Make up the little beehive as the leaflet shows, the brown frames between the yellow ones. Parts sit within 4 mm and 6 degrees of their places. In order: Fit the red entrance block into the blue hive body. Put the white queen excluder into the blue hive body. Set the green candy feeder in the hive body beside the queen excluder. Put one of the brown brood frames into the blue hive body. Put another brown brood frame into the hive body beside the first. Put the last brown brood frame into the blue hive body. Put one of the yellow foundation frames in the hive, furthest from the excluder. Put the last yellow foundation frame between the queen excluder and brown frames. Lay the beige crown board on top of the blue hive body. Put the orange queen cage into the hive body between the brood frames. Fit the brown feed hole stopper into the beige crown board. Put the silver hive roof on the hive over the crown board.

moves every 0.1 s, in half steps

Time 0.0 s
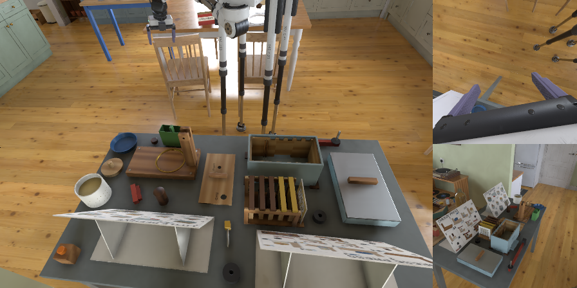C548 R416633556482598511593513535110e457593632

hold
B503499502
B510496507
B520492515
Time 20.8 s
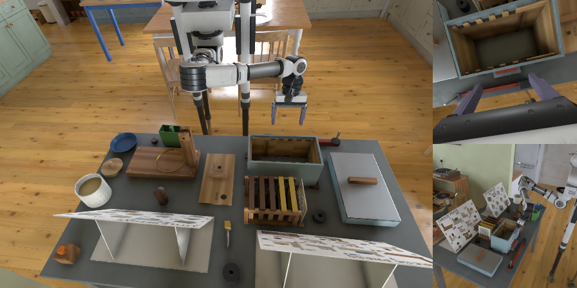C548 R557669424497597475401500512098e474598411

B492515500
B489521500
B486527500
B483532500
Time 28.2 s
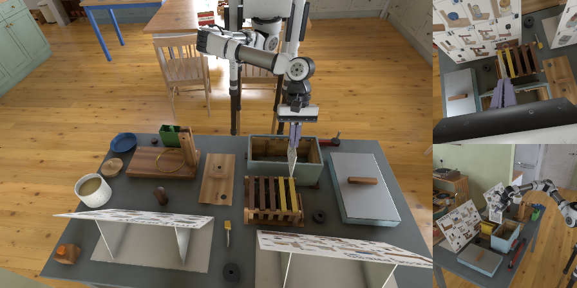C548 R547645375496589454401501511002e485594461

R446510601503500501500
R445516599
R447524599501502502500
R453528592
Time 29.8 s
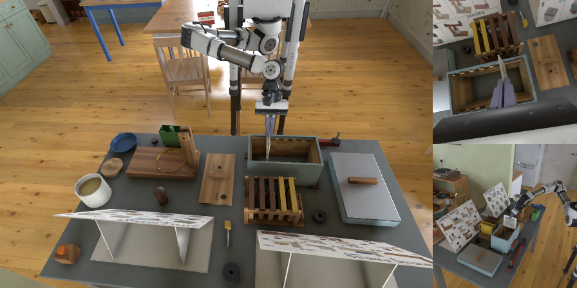C548 R534662401495589455401500512002e468598482

R500570500
R500578500
R500580500
R500574500
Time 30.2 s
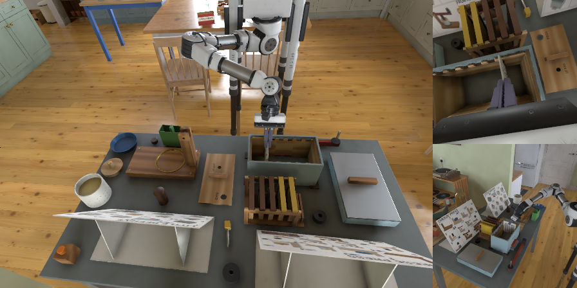C548 R535678401495589456401500512002e467606479

R500558500
R500540500
R500524500
hold
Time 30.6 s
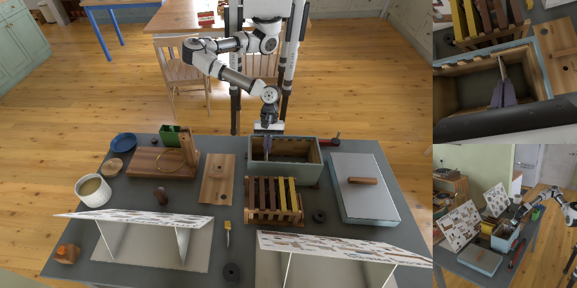C548 R535685401495589455401500512002e467611478

hold
R500502500500500500512
hold
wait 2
R500498500
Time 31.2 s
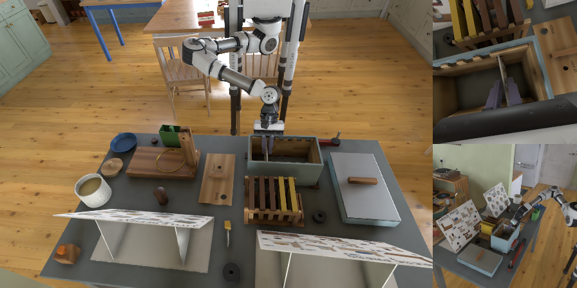C548 R535686401495589455401500512014e467611478

hold
hold
R500500500
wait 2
R500454500
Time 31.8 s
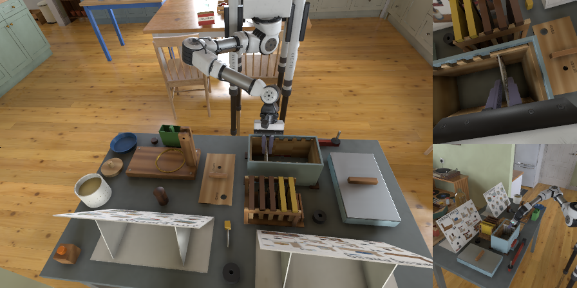C548 R535685401495589455401500512014e466611478

R495414504500502500505
R469426526500514500500
R441468548502530499511
R425490558502538499500
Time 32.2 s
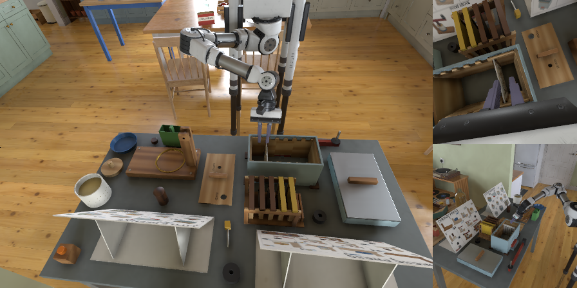C548 R529672406490589456403500522025e464603486

R423492558502538499505
R422494559502538499500
R417494558503538501504
R416496555501538502500
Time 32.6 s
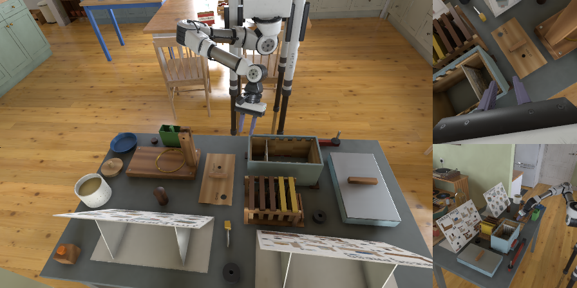C548 R512671418479590461412500548034e460601501

R416498550500538500503
R420500544502538499500
R422500542502538499500
R421502540502538499500e500490553
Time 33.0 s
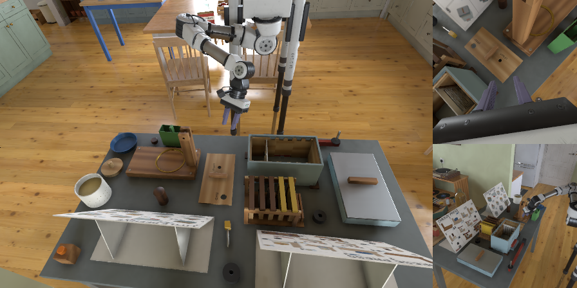C548 R495671428470590469429500570037e458600515

R420504538502538499505
R420504536502538499500
R419504534500538500503
R418504532500538500500
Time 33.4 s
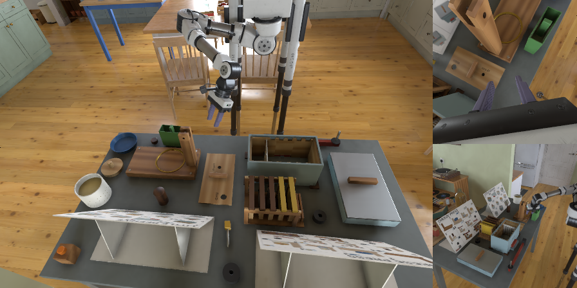C548 R479671436463591479451500587045e458599526

R419506530502538499500
R417508529502538499500
R412510526500538500500
R406512524500538500500
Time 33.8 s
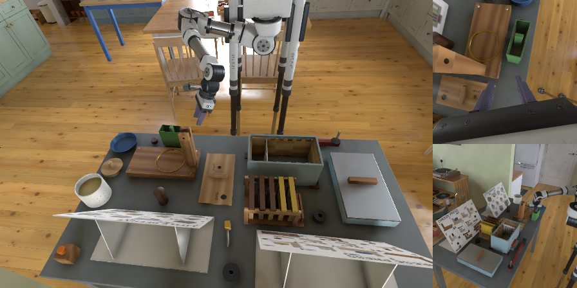C548 R461673442460591490476500597045e459601532

R406514522500538500500
R408516517500538500500
R407516515500538500500
R409516512499536498500
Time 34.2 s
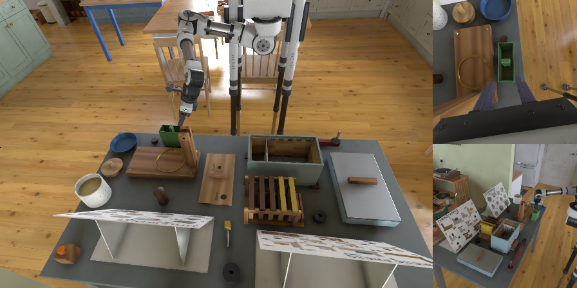C548 R441676446459591502504500600045e458604533

R415516512499534498500
R447510507500522500500
R482502502
hold
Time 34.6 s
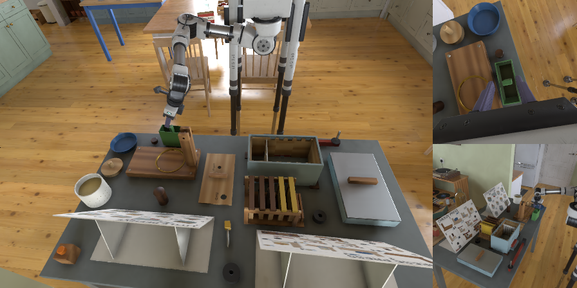C548 R430679448461592508520500598045e457606531

hold
R504520500
R509540501
R509546501
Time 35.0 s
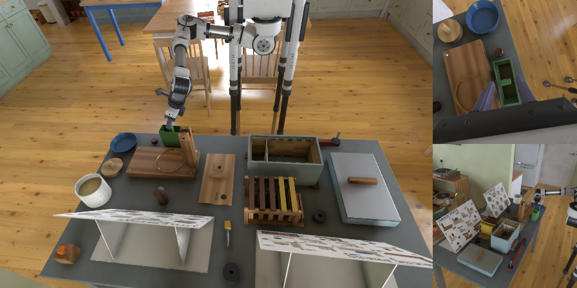C548 R431682448460591508520500598045e457608531

R503536501
R500520500500502500500
hold
R500500500
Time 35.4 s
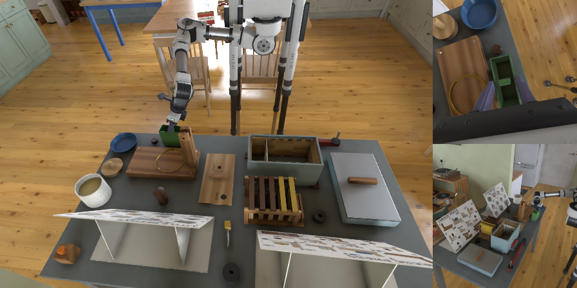C548 R431687448460591509521500598045e456610530

R500500500500500500460
R500500500500500500460
R500500500500500500460
hold
hold
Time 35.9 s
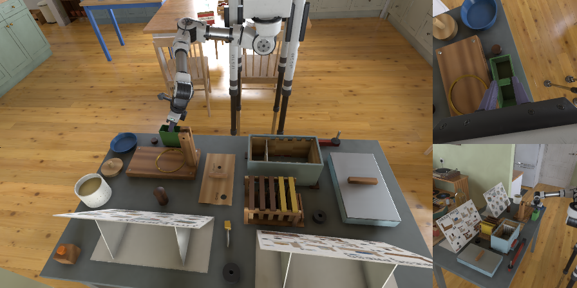C548 R431687448460591509521500598025e456610530

R500500500500500500469
hold
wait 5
R500466500
R504430500500498500500
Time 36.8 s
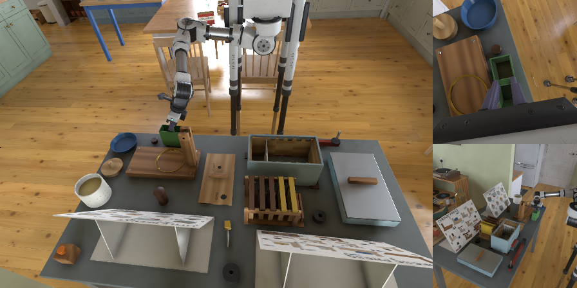C548 R431686448461592509521499598024e456609530

R524406506499490503500
R547400512501482502500
R560398512500478500500
R563404509500478500500
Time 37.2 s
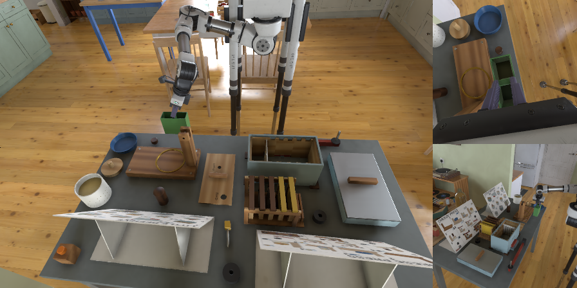C548 R439665450460591504510500599024e460598536

R566422501501476502500e508486523
R569440490501472502500e499508509
R568462477500466500500
R570474470500462500500
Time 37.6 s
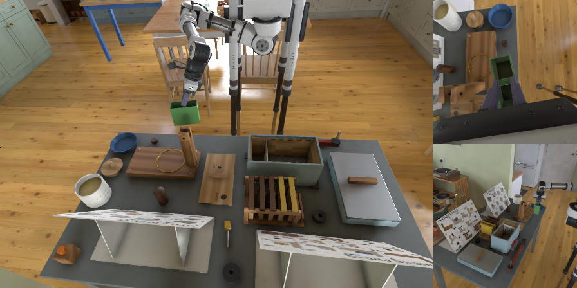C548 R453652448459591496490500600024e461596539

R572480465500460500500
R575482461500460500500
R577484461500462500500
R580482462500462500500
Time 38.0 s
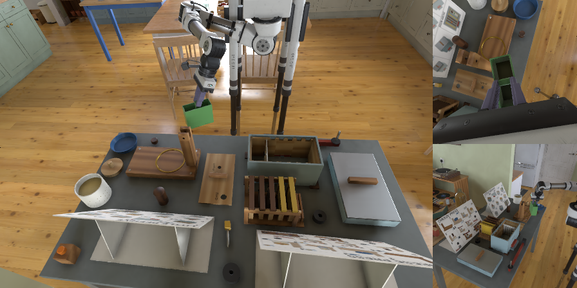C548 R469649440462591485462500593024e461595534

R580482462500460500500
R580482462500460500500
R580482462500460500500
R580482462500460500500
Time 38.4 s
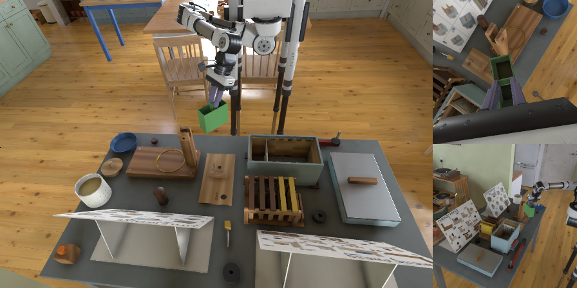C548 R485645432468591475437499578024e460593526

R580482464499462498500
R580482464499462498500
R580482464500460500500
R579482465500460500500
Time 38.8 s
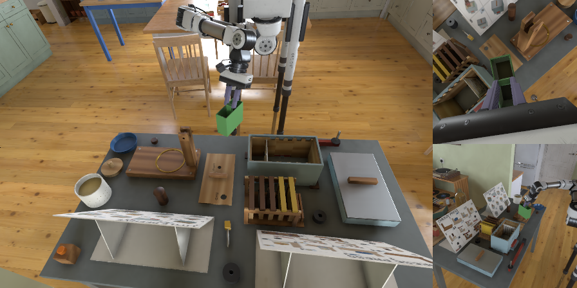C548 R502642424477592467418500557024e461593515

R570484465498460501500
R564490466498462501500
R563502457500464500500
R565516444500468500500
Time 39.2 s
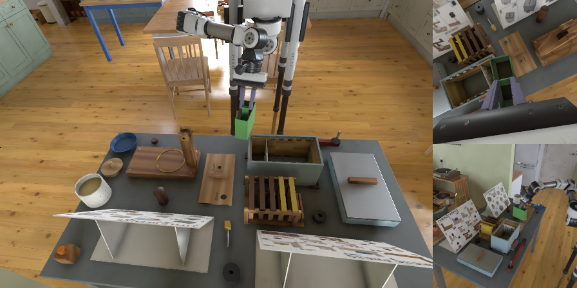C548 R516640416487592462405500533024e462593503

R560536427500468500500
R550546422500468500500
R530534448499478498500
hold
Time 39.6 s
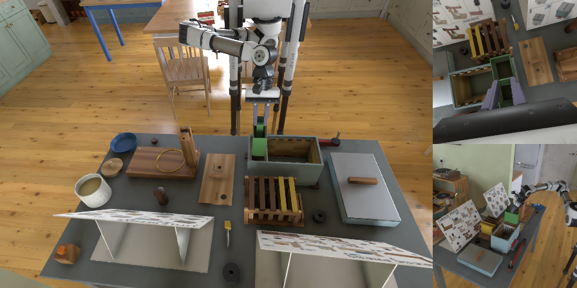C548 R526649402495592460401500512024e465598488

hold
hold
hold
hold
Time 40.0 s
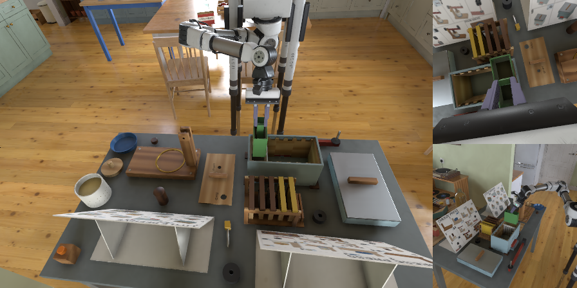C548 R526649402496592460401500512024e465599489

hold
R499498498
R499498498
hold
hold
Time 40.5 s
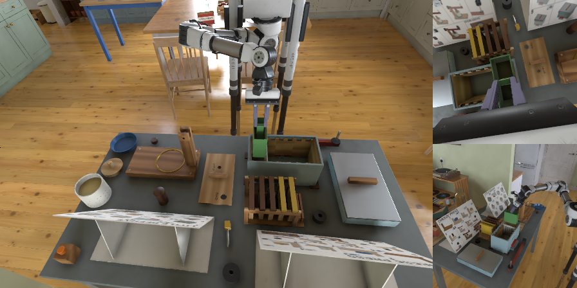C548 R526649402496592460401500512024e465599488

R500518504
R501540508
R500564506
R499578503
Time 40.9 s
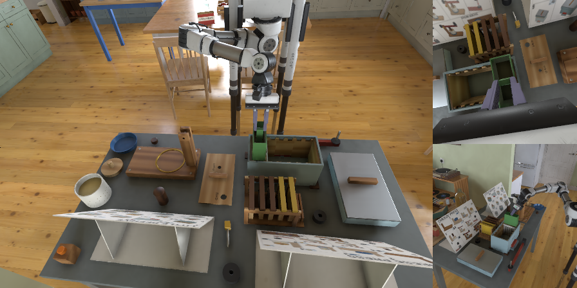C548 R526656403495591460401500512024e464602489

R500586500
R501588502500502500500
R501584502
R501576502500500500500
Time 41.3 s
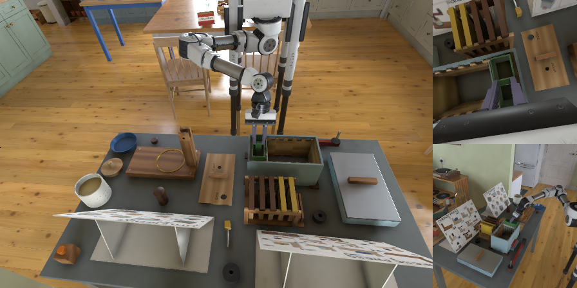C548 R526675403495591460401500513024e463611486

R501554502
R501534502
R501514502
hold
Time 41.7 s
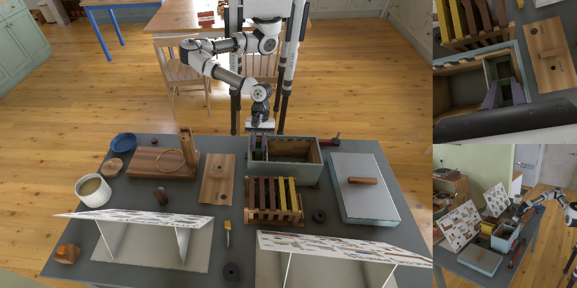C548 R526683403495591459401500512024e462615485

hold
R500502500500500500510
R500500500500500500507
hold
hold
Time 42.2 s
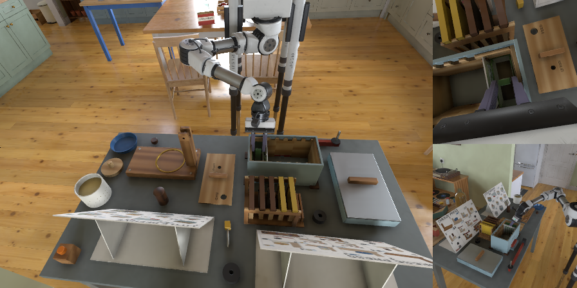C548 R527683403495591459401500512031e462615485

hold
hold
hold
R500454500
R500414494500500500497
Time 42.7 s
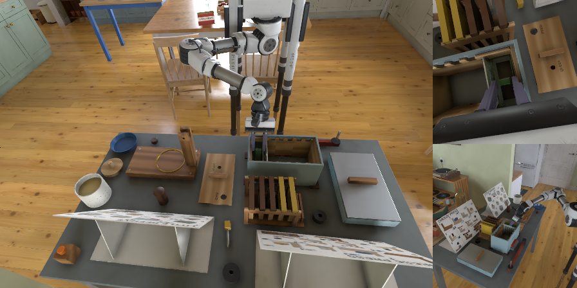C548 R526680403495591459401500512031e462613486

R506428464
R510474428498500501496
R512500406
R511502404496498501500
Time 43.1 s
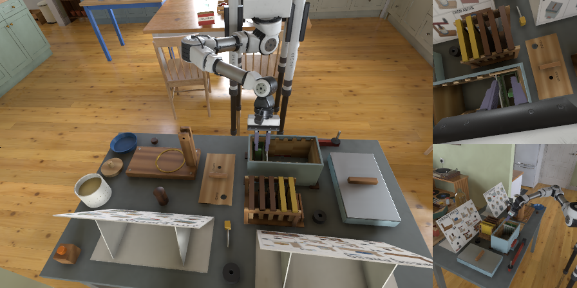C548 R528672390495591459401500512027e467610478

R512498406
R512500406496498500500
R512506406496500500500
R512512406494500500500
